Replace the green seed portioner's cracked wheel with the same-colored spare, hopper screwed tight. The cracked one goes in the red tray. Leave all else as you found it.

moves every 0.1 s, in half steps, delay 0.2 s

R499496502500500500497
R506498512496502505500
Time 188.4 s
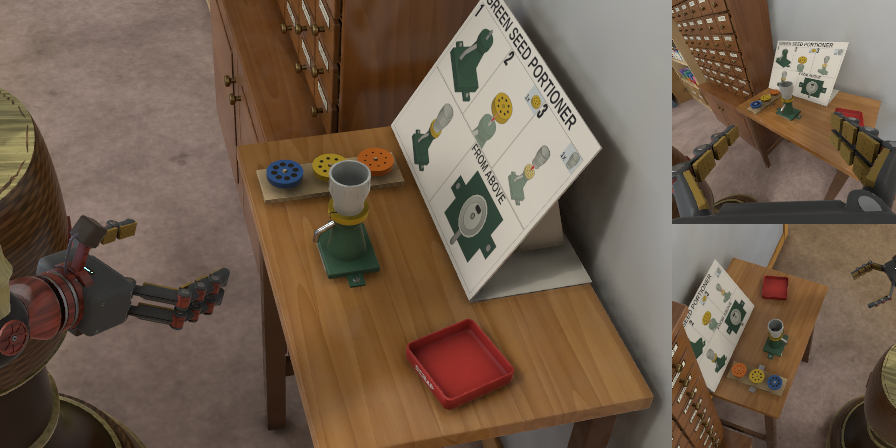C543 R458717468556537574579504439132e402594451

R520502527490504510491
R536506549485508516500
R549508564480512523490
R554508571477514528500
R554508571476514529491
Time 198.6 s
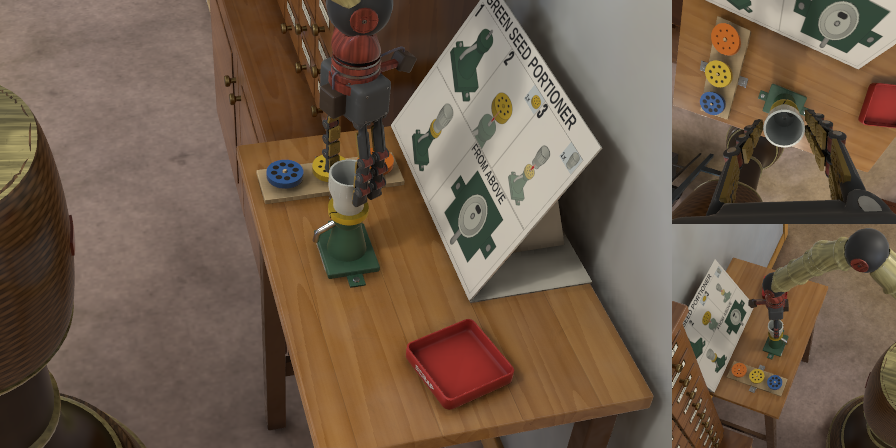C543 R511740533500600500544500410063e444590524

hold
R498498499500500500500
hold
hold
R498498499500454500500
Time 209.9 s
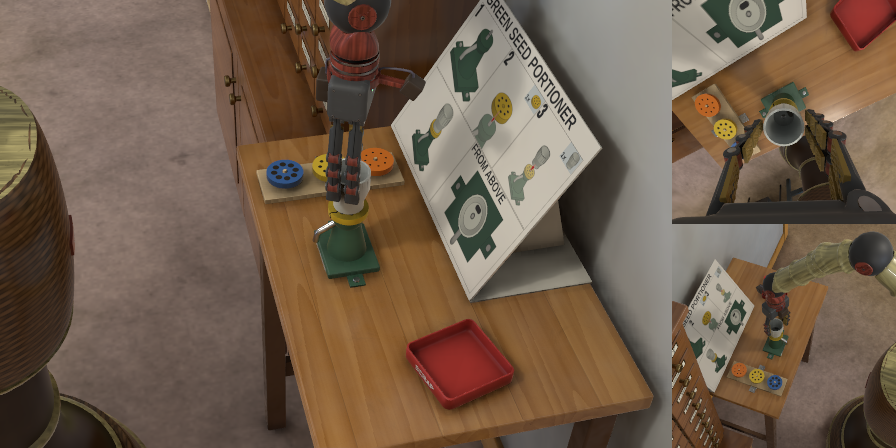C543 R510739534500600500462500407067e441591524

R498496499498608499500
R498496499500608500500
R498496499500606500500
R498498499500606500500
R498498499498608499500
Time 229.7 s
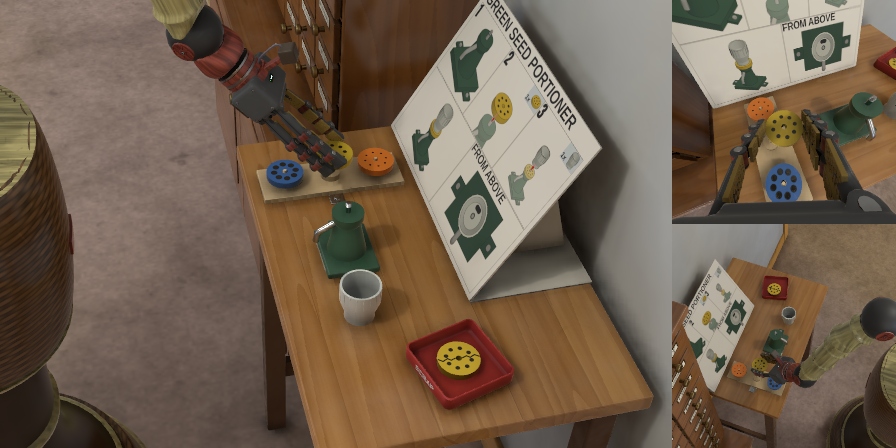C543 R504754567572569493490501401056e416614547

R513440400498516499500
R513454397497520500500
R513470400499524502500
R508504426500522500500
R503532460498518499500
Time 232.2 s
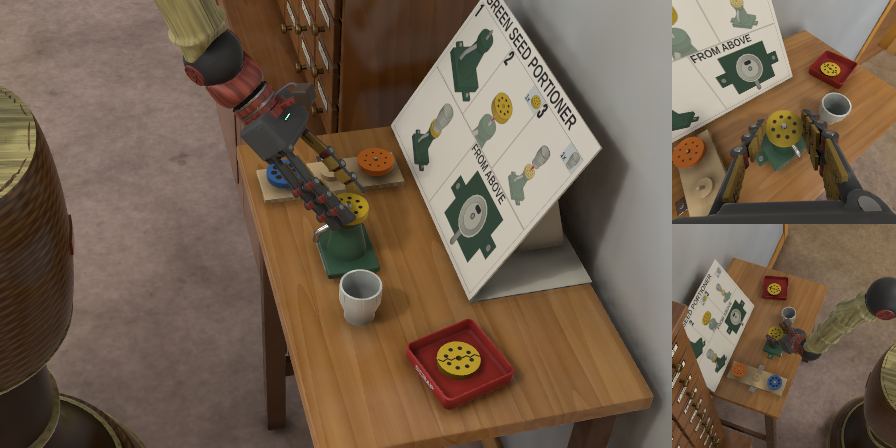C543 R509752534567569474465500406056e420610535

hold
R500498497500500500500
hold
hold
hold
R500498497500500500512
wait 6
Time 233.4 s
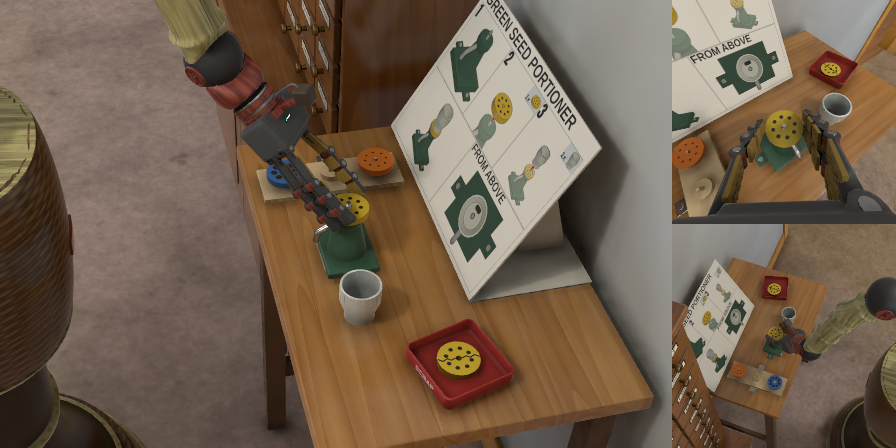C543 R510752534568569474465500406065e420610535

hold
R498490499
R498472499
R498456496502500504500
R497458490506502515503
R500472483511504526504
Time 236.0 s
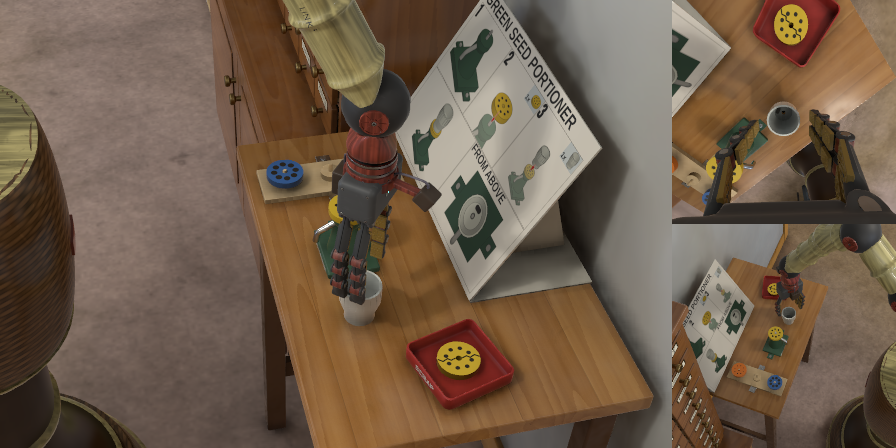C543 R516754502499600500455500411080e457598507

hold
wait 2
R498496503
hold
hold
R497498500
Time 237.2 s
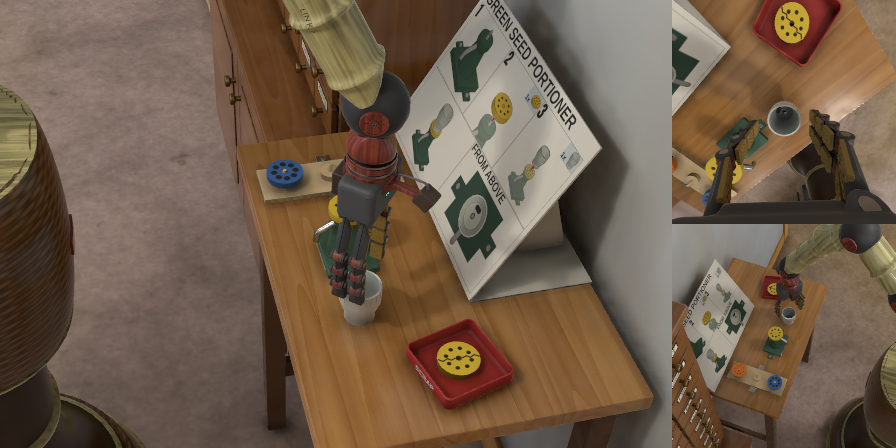C543 R515757502499600500455500411080e458600507

R494530501
R496514499
R497502500
hold
hold
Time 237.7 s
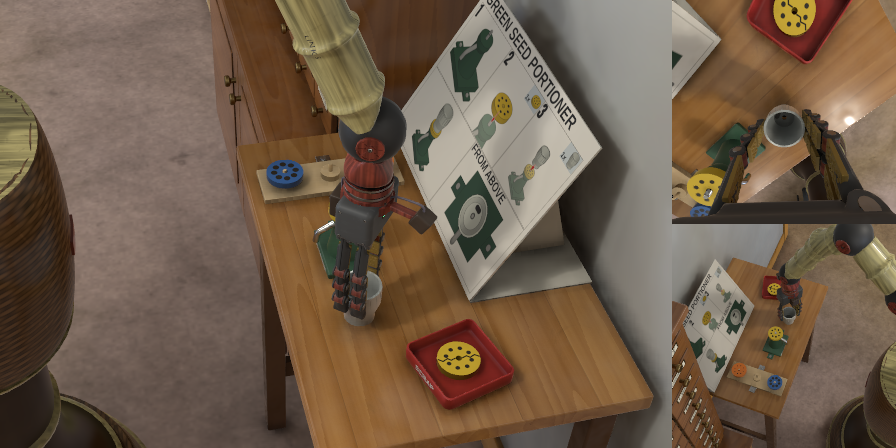C543 R515764502500600501455501410057e461605506

R498480503500496500500
R497458510500492500500
R496432525498488499500
R492418541500486500500
R492412551500486500500
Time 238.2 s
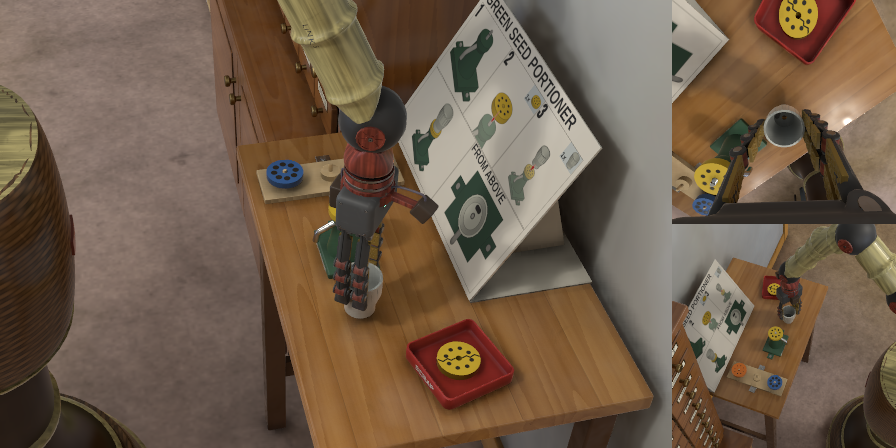C543 R515759504500600500459500409057e459602507

R491414558499488502500
R493416560499488502500
R492416561502488501500
R489420564502486501500
R490432567502482501500
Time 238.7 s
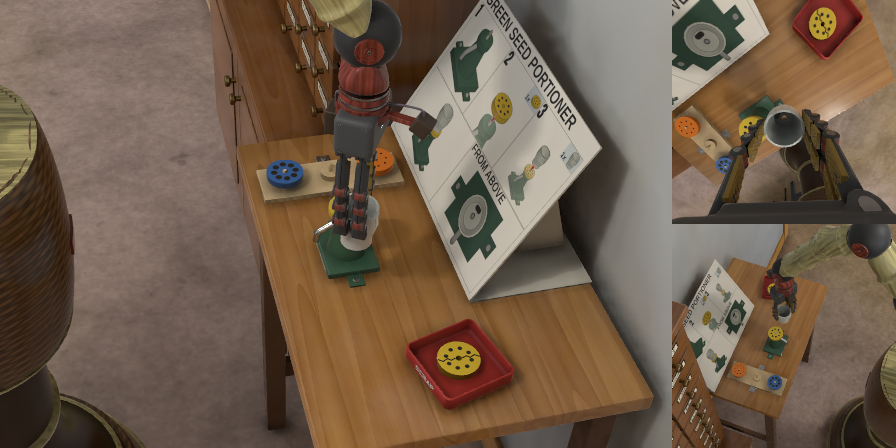C543 R513737518501600499470499405057e448588515

R490468563502476501500
R492508554502474501500
R496538532502480501500
R499544512500488500500
R497534498501494498500
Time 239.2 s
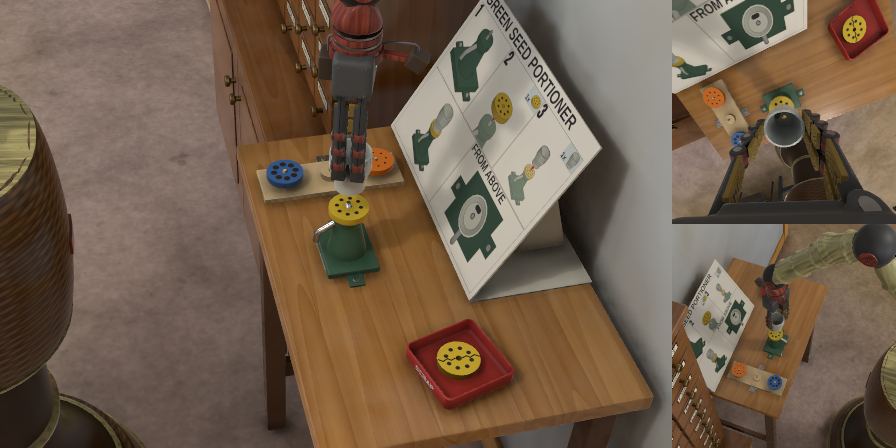C543 R511731534500600499490499401057e442583524

R495518496
R495506496
R498500499500500500500
hold
hold
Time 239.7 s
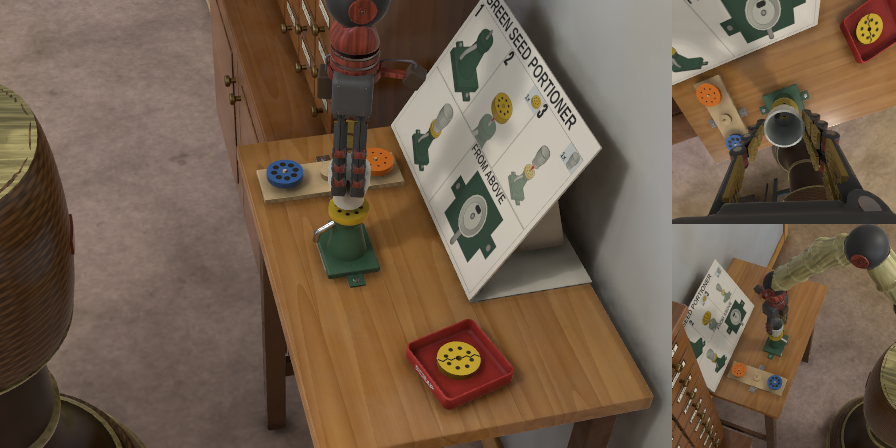C543 R510737534500600500492500400057e445586525

hold
hold
R497496498
hold
R497496498
hold
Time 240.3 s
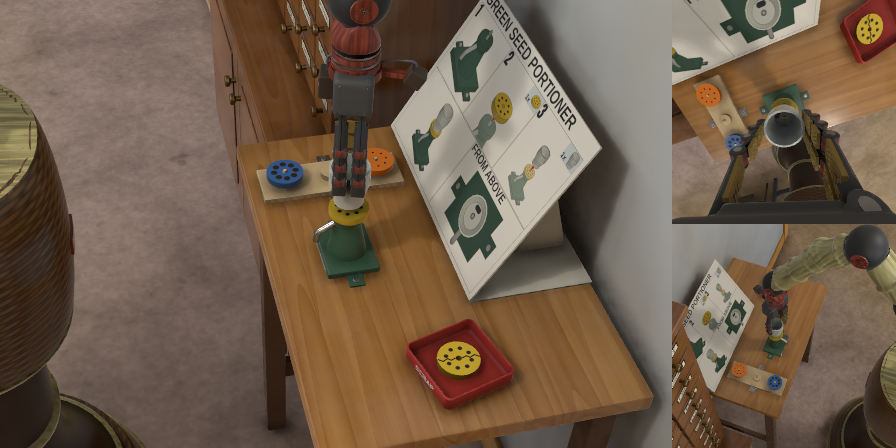C543 R510737534500600500492500400057e445586525

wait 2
R500498497
R500500497
R500504497
R498506499
R498508499
R497506500
hold
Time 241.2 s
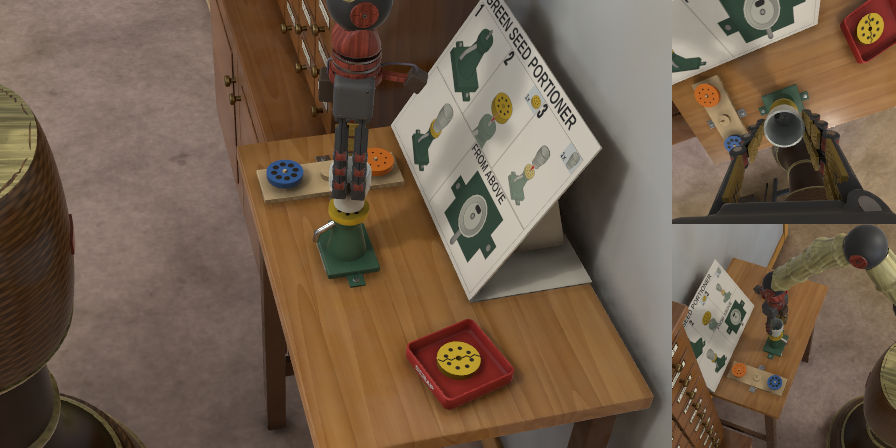C543 R511738533500600500492500400057e446587524

R498500499500500500500
hold
hold
R500500497500546500500
R500500497500592500500
R500500497500614500500
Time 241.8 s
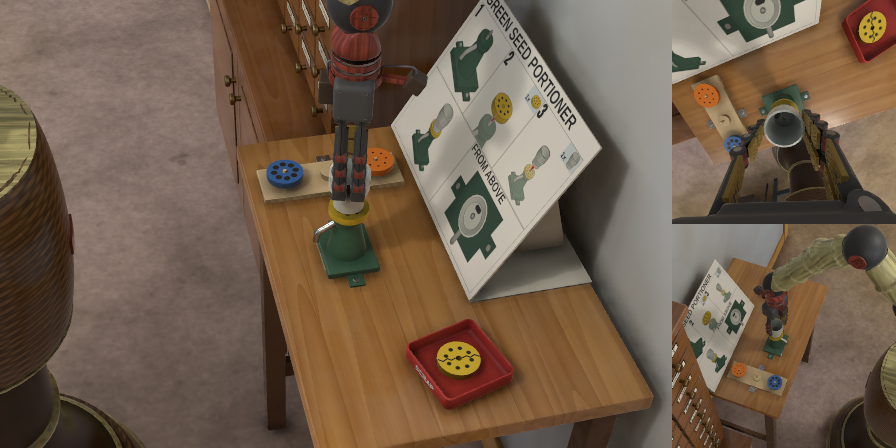C543 R511739534500600500490500401057e446587524

R498500499500616500500
R498500499500616500500
R498500499498616499500
R498500499498616499500
R498500499500616500500
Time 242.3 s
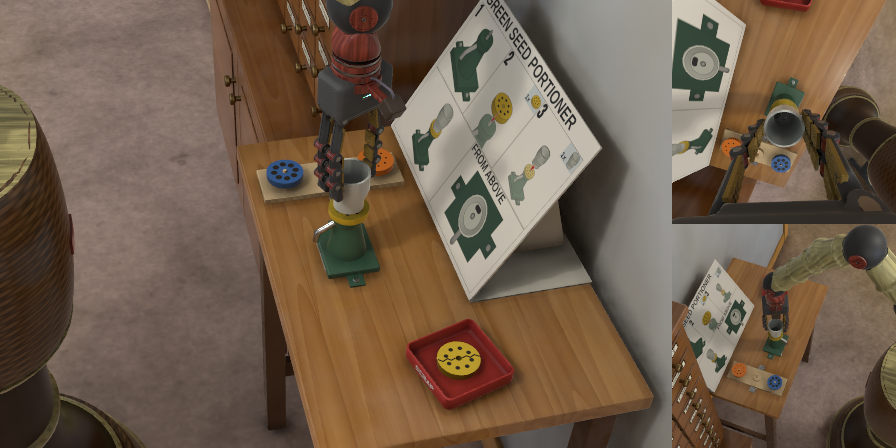C543 R511739533500600501410500456057e446587524

R500500497500616500500
R498500499500616500500
R498500499500616500500
R498500499500616500500
R498500499500616500500
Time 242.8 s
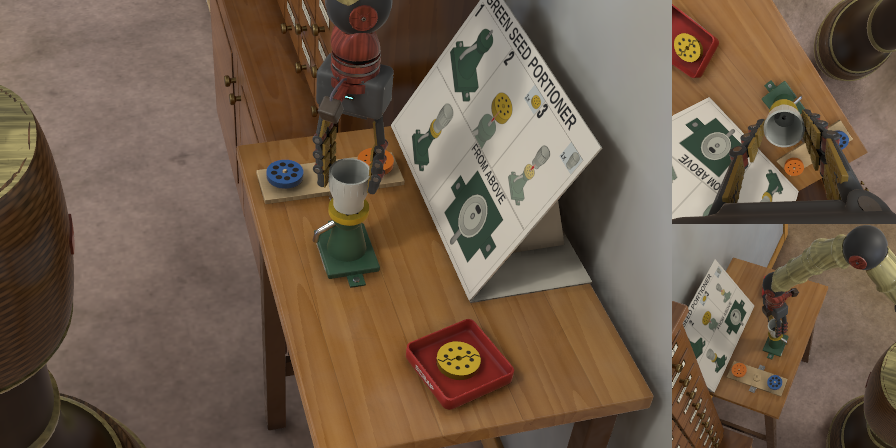C543 R511739533500600500416500555057e446588524

R498500499500616500500
R498500499498616499500
R498500499498616499500
R498500499498616499500
R498500499497616500500
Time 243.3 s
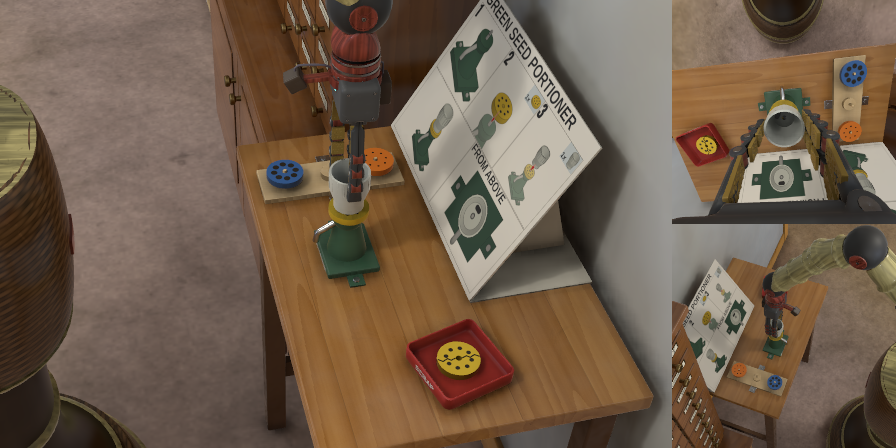C543 R511739533500600500504500600057e446588524

R498500499497616500500
R498500499497616500500
R498500499497616500500
R498500499499616502500
R498500499499616502500
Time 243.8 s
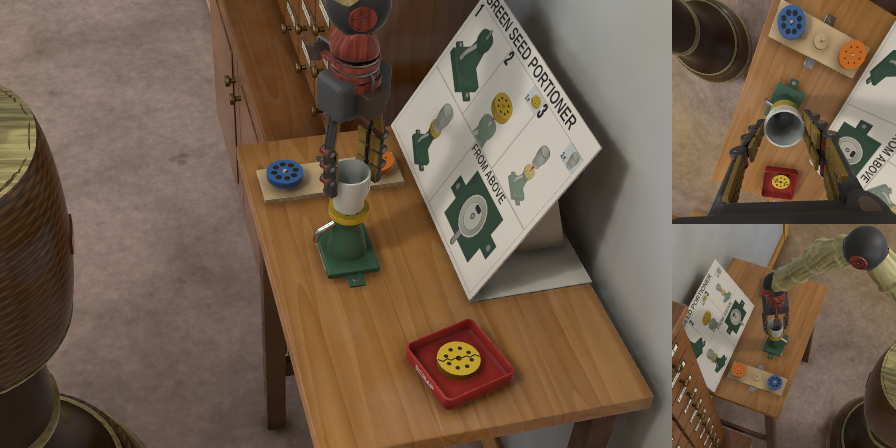C543 R511739533500600500588499547057e446588524

R498500499499616502500
R500500497499616502500
R500500497499616502500
R500500497499616502500
R498500499499610502510
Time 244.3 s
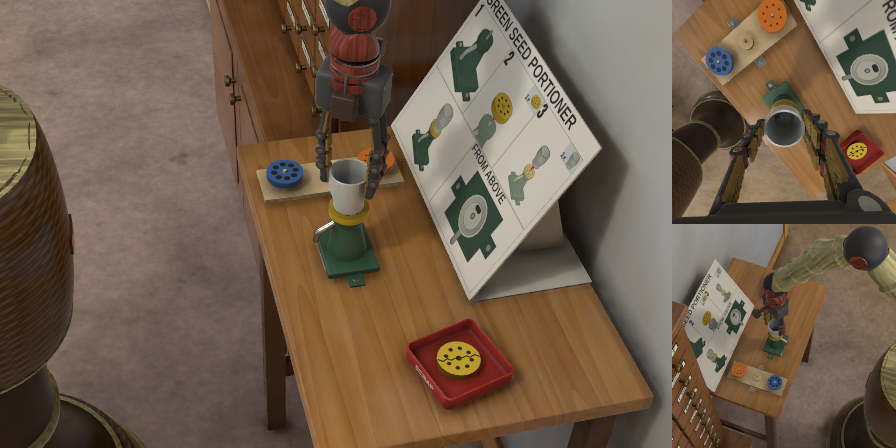C543 R511739534500600500585500448057e446588524

R498500499500576500500
R500500497500538500500
hold
R498498499500496500500
R496496499500454500500
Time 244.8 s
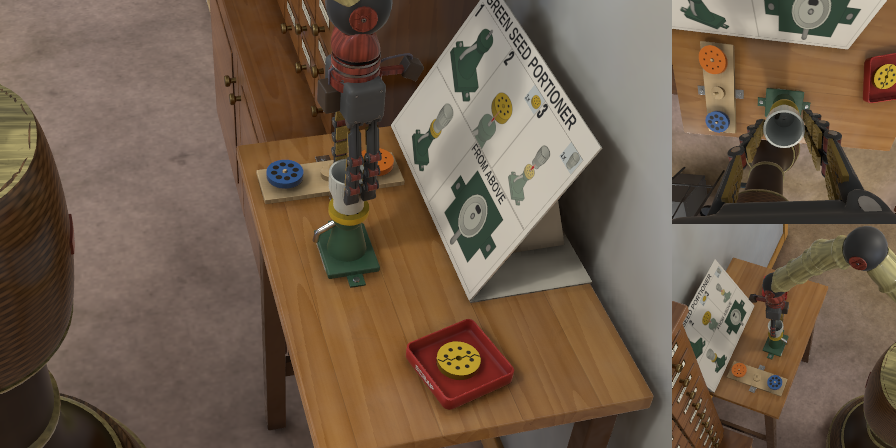C543 R511739533500600500534500406066e446588524

R496496499502412501500
R498496499502388501500
R498496499502384501500
R498496499500384500500
R498496499500384500500
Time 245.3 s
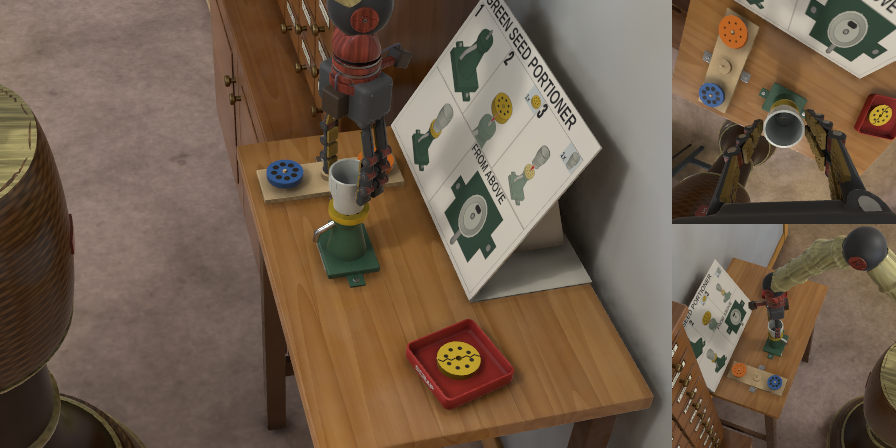C543 R511739533500600500583500444067e446588524

R498496499500384500500
R498496499502386501500
R498496499503386500500
R500496497503384500500
R500496497500384500500
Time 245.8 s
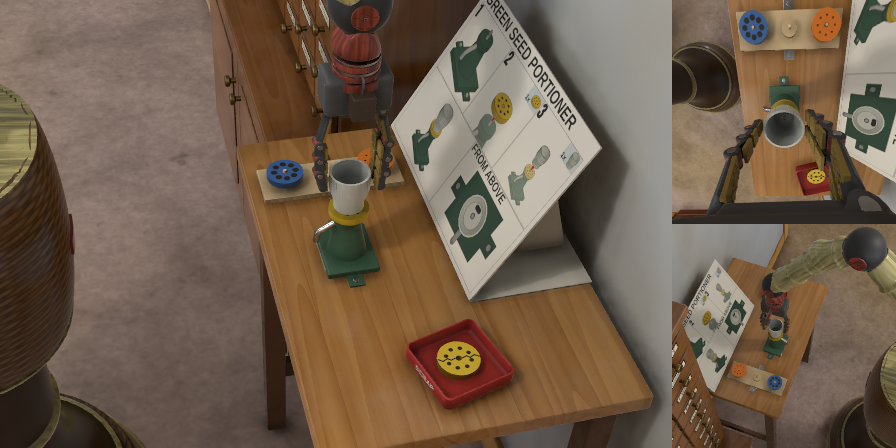C543 R511739534499600500590501544067e445588525

R498498499500386500500
R498498499500386500500
R498496499500384500500
R498496499500384500500
R497496498502386501500
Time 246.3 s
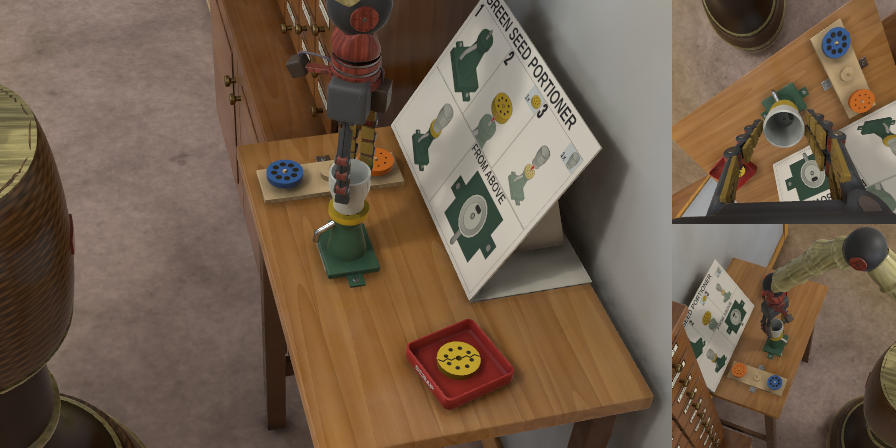C543 R511739533500600499508500600067e445588525

R497498498502386501500
R498496499500384500500
R498498499501384498500
R498496499502384501500
R497496498502386501500
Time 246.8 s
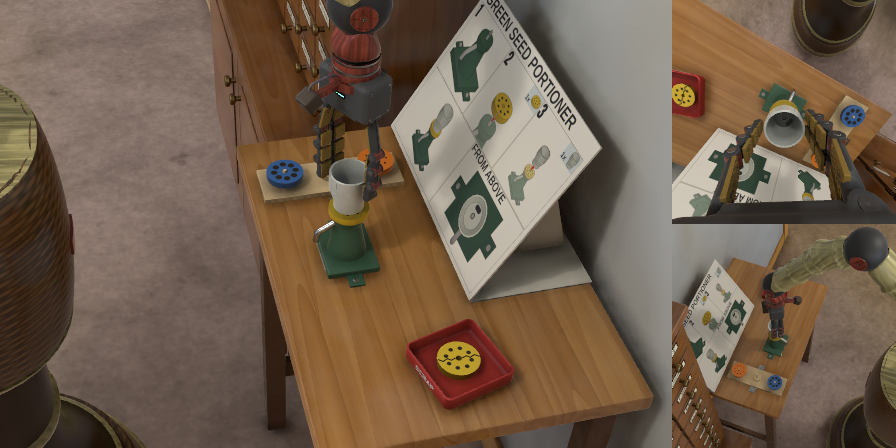C543 R511739533500600500418500557067e445588524

R498496499501386498500
R498496499501386498500
R498496499500384500500
R500496500500384500500
R500498500500384500479
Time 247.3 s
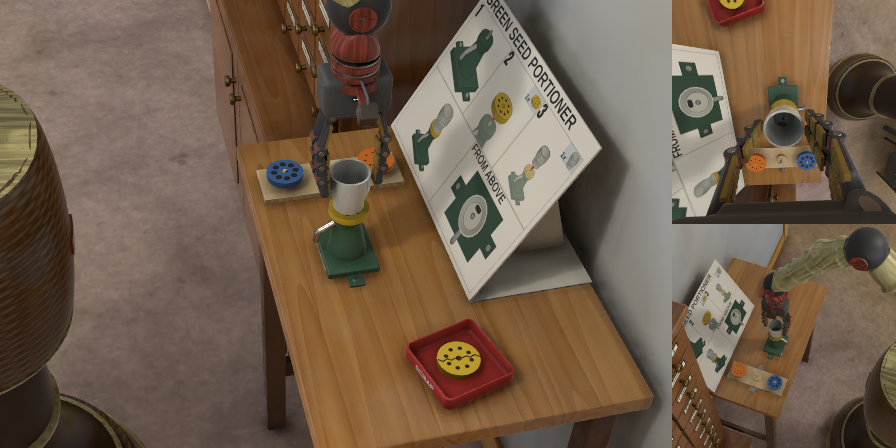C543 R511739533500600500409500458067e445589524

R498496499502386501500
R497496498502394501500
R497496498501432498500
R498498499501472498500
hold
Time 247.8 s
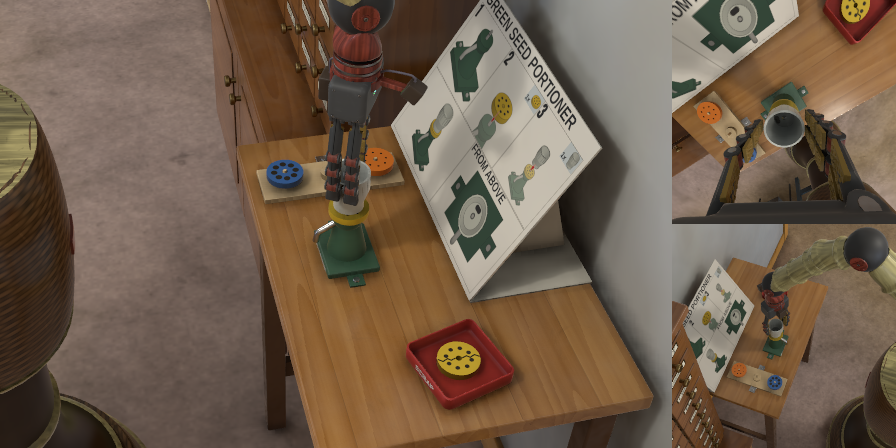C543 R511739533500600500486500401062e445589524

hold
hold
hold
R497498498500546500500
R497498498500592500500
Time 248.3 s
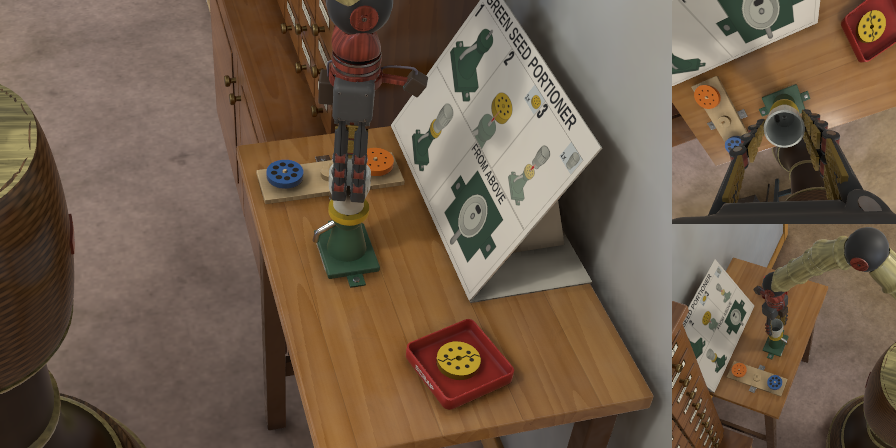C543 R511739534500600500491500400057e445589524

R497498498500614500500
R497498498500614500500
R497498498500614500500
R497498498500614500500
R497498498499616502500
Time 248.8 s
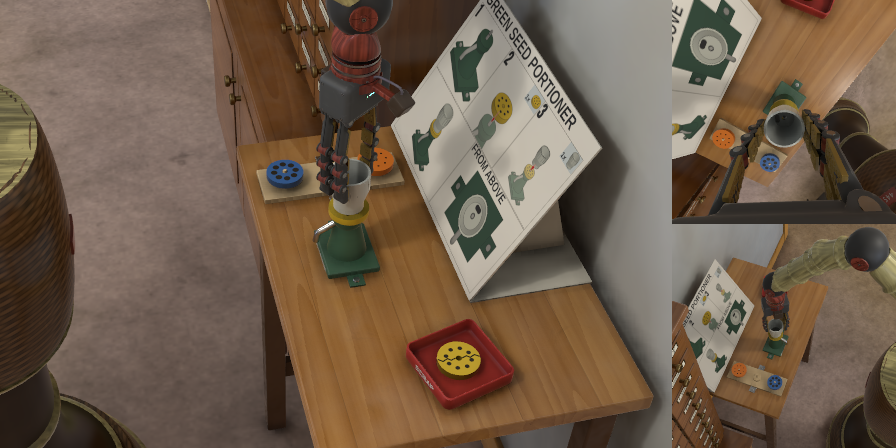C543 R511739533500600500420501440057e444589524

R497498498499616502500
R498498499499614502500
R498498499499614502500
R498498499499614502500
R498498499500614500500
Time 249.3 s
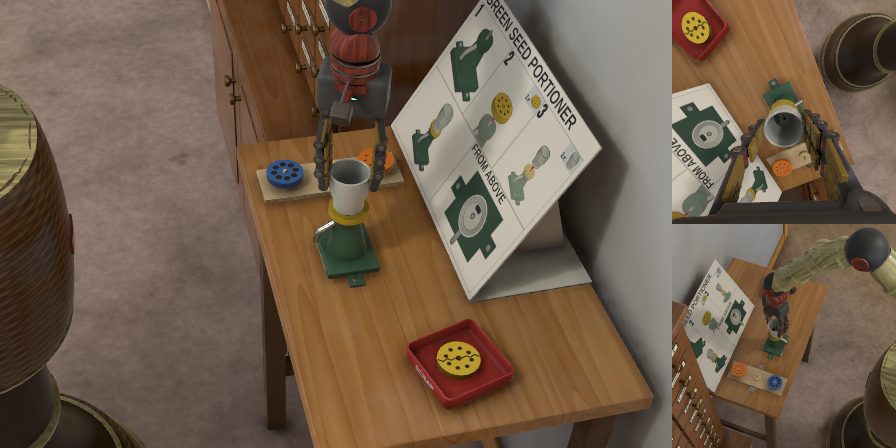C543 R511739533501600500408500538057e444589524

R498498499500614500500
R498498499500614500500
R498498499500614500500
R498498499498616499500
R498498499498616499500
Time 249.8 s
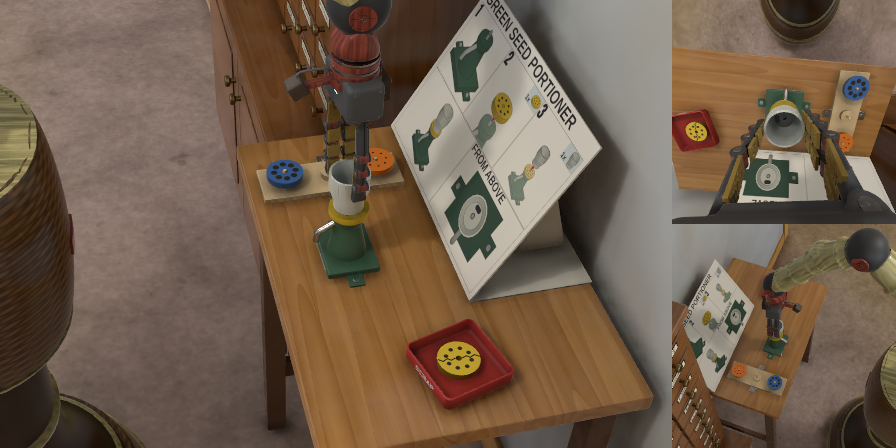C543 R510739533500600500485500599056e444589524

R498498499498614499500
R498498499497614500500
R500498497497614500500
R500498497497614500500
R500498497499614502500
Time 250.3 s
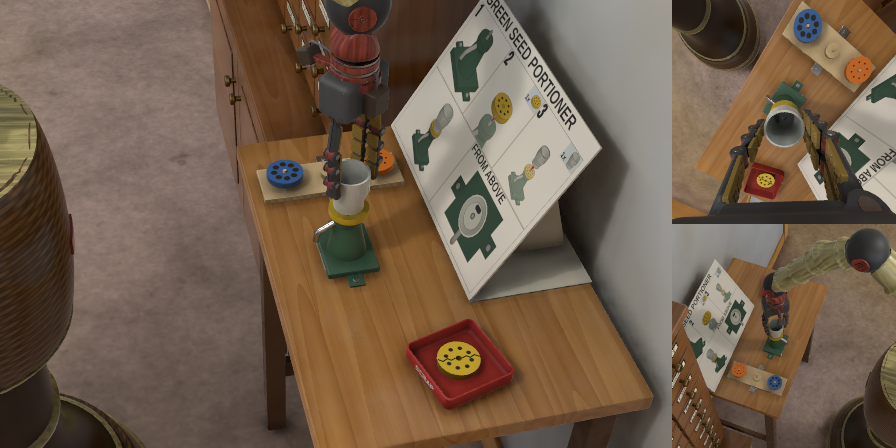C543 R510739534500600500571500571056e444589524

R500498497499614502500
R500498497499614502500
R500498497499614502500
R500498497499614502500
R500498497499614502500
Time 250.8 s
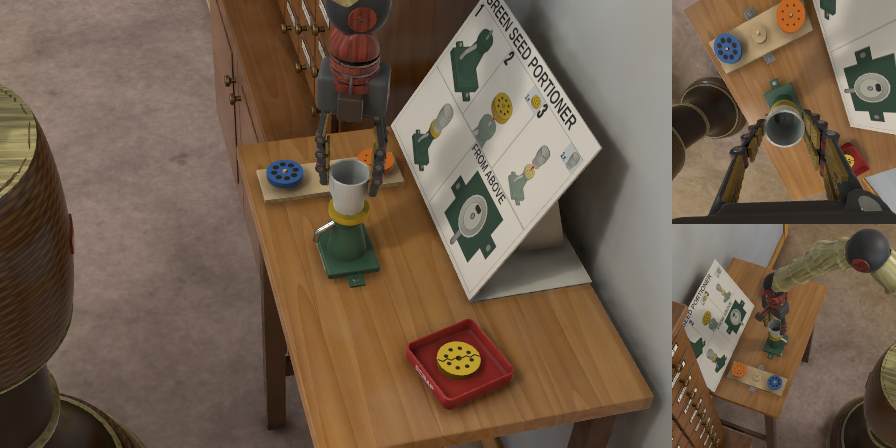C543 R511739534500600501597500475056e444589524

R500498497499608502510
R498498496499574502500
R497498498500536500500
R497498498500512500500
R498496499500496500500
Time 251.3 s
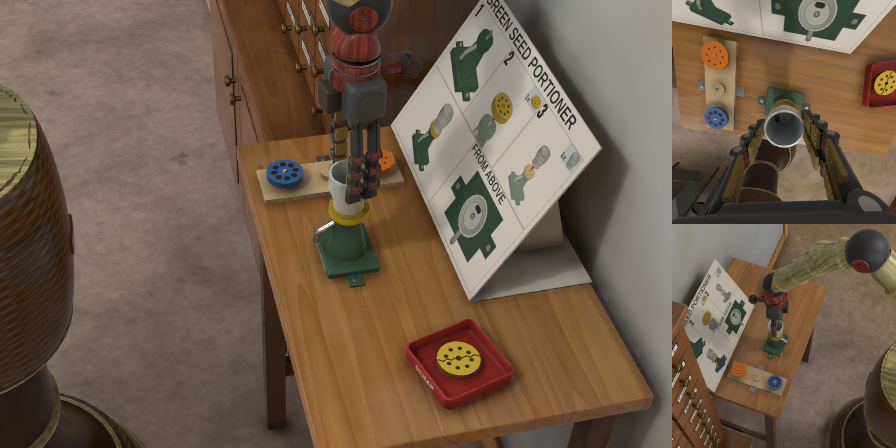C543 R511739533500600500536500407059e444590524

R500496500500454500500
R498496499502410501500
R498496499502388501500
R498496499500384500500
R497496498500384500500
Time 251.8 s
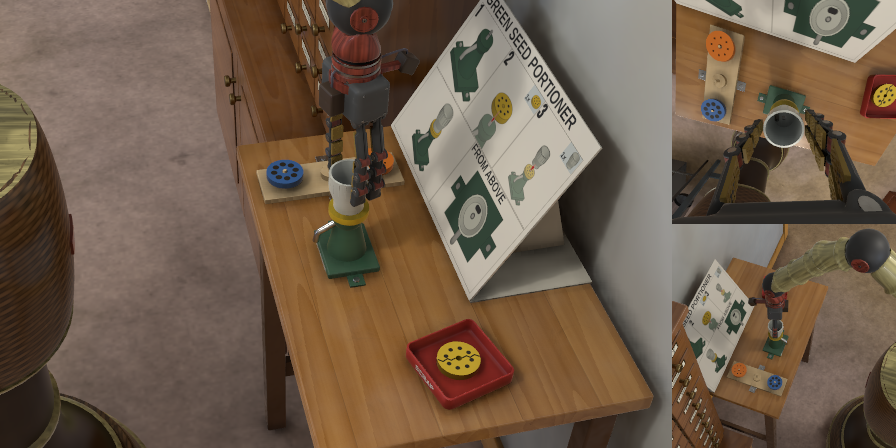C543 R511739533500600500569500428067e444590524

R497496498500386500500
R498496499502386501500
R498498499502384501500
R498498499500384500500
R498498499500386500500
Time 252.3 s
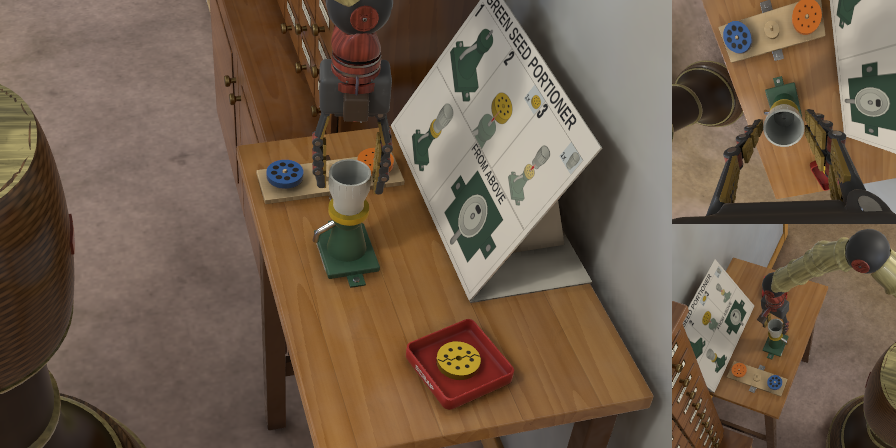C543 R511739534500600500597500524067e444590524

R498496499502386501500
R497496498502384501500
R497498498501384498500
R498498499501384498500
R498498499500386500500
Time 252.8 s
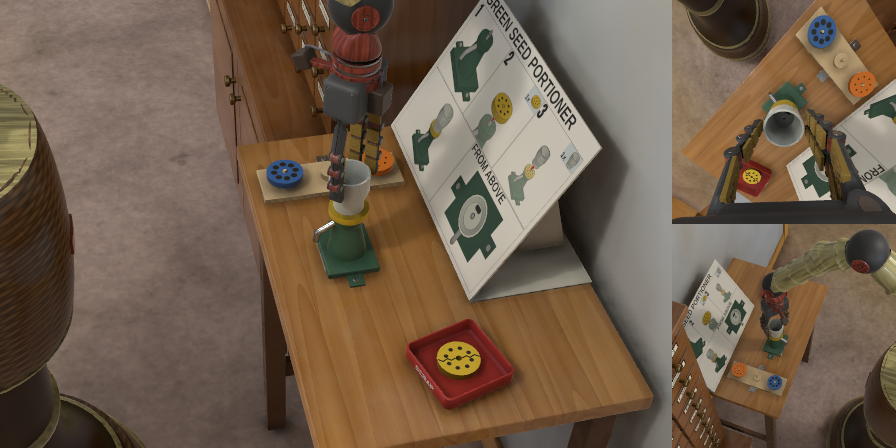C543 R511739533500600500528500596067e443590524

R500496497500386500500
R498496499500384500500
R498496499502384501500
R498496499502386501500
R498498499500386500500
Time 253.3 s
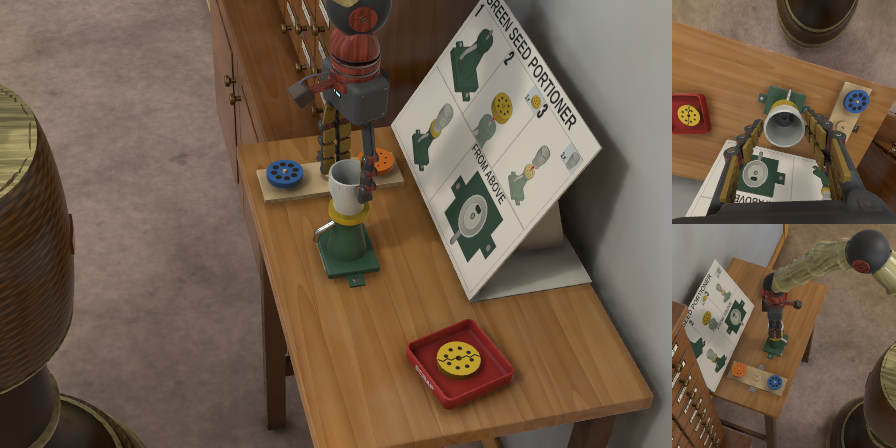C543 R511739533500600500431500573067e443590524

R498498499501384498500
R498496499500384500500
R498496499500386500500
R498496499500386500500
R497498498502384501500
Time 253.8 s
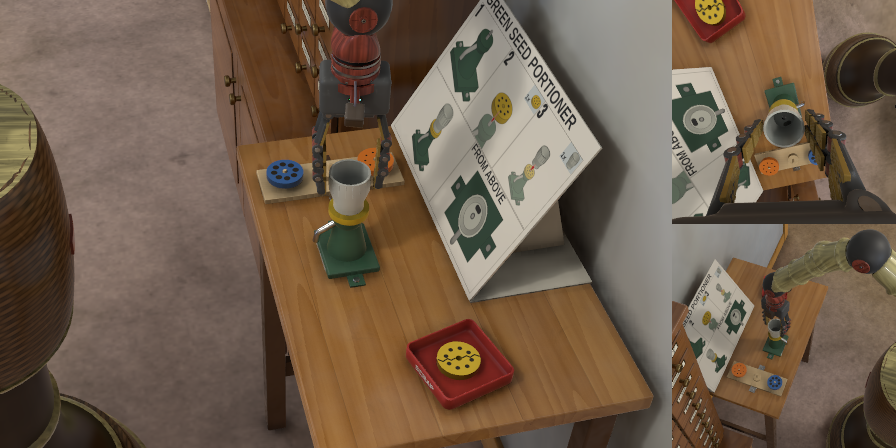C543 R511739533500600500403500478067e443590524

R498496499502384501479
R498498499503384500500
R498498499501392498500
R497496498500432500500
R498496499500474500500
